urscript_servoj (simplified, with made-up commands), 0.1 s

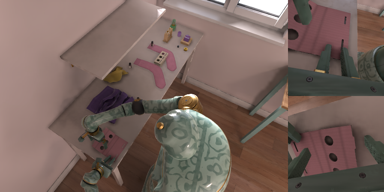R joints 65 5 -59 60 98 -114 5, 530 -22 50, -15 17 -97, 96 -20 -18, 110. L joints 43 33 -61 87 -97 66 84, 420 33 18, -16 -82 -56, -98 20 -1, 20. Torso joints 313. Base. Camera 143 292 1226, 17 -53 -83, -94 -33 2
right: servoj([1.1277, 0.0894, -1.0268, 1.0554, 1.7182, -1.9844, 0.0904])
right: rq_move(0)
left: servoj([0.7576, 0.5753, -1.0715, 1.5199, -1.6855, 1.1563, 1.4737])
left: rq_move(208)
set_torso([0.313])
set_base([0.000, 0.000, 0.0000])

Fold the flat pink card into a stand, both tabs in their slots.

right: servoj([1.1536, 0.0351, -0.9374, 0.7996, 1.7381, -1.9020, -0.1344])
right: rq_move(93)
left: servoj([0.7566, 0.5700, -1.0843, 1.5084, -1.7062, 1.1480, 1.4808])
left: rq_move(209)
set_base([0.000, 0.000, -0.0003])
